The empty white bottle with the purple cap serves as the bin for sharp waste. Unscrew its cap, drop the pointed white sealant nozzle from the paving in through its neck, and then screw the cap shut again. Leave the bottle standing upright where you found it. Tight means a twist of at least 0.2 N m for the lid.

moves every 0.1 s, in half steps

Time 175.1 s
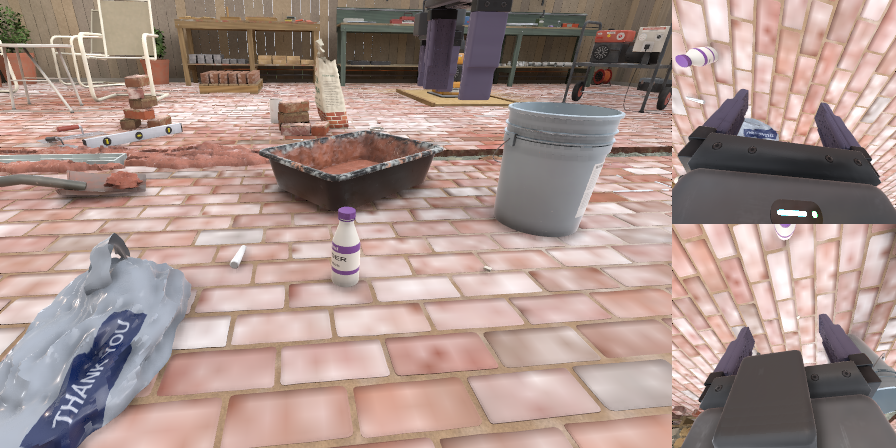C526 R545518436500600500489500599094e581421493 L530512355500600500511500401094e601486306

hold
hold
Le492500490
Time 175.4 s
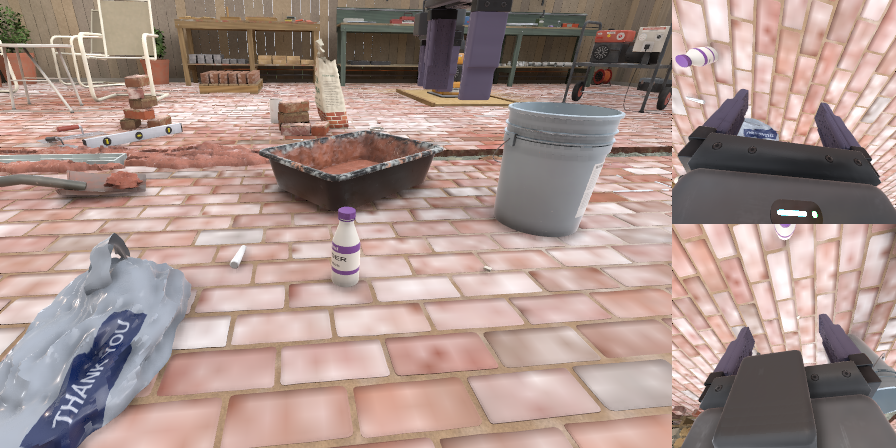C526 R545518436500600500489500599094e581421493 L530512355500600500511500401094e601486306

Le486498483
hold
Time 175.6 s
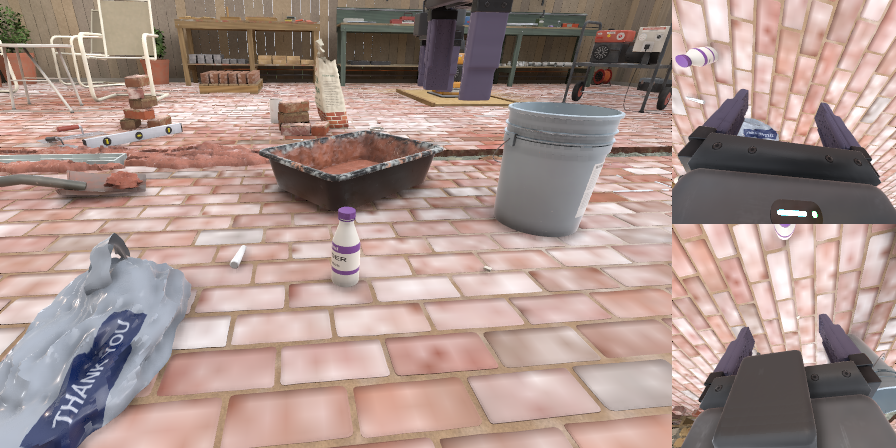C526 R545518436500600500489500599094e581421493 L530512355500600500511500401094e599486304

hold
hold
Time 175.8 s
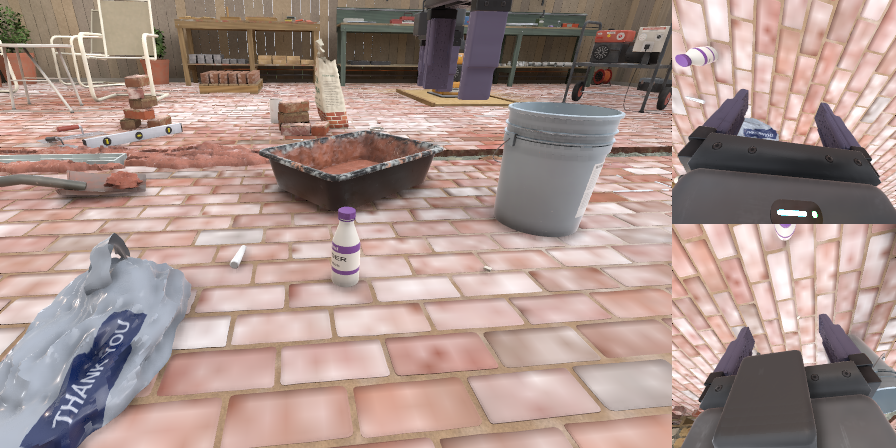C526 R545518436500600500489500599094e581421493 L530512355500600500511500401094e599486304

hold
hold
